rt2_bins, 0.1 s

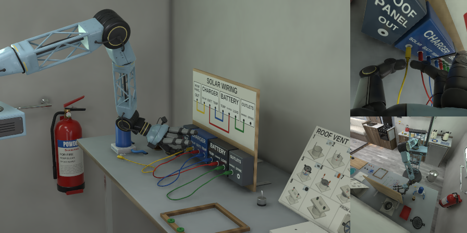R 882 -72 58, 66 -57 -49, -17 -75 64, 8, tips 0 -18 158, 30 120 161, 0 13 160, -30 124 157. Camera -490 -1793 780, 59 77 -25, 79 -61 0

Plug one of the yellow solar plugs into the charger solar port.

0 130 128 128 128 128 128 255 128 129 128 128 128 128 128 127 128 128 128 128
